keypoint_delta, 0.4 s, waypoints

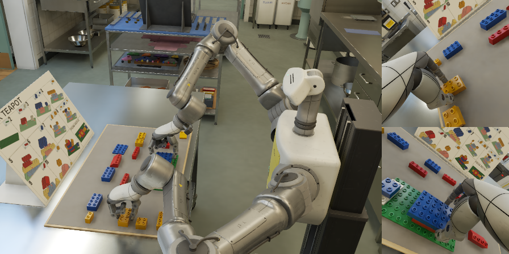R -80 800 1160, 0 100 0, -99 0 13, 42, tips 12 9 134, 17 87 135, 7 48 68, -12 46 60. L -183 824 855, 0 100 0, 99 0 -12, 14, tips 15 -28 134, 16 -70 135, 7 -47 72, -11 -44 64. Base. Camera 1702, 2 50 87, 100 -3 0

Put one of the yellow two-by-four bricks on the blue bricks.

R498466503505499500493499501t499496500i500504500m500500500r500500500 L517446550486499502514499499t501482495i503517495m500499496r500499497 B500500500
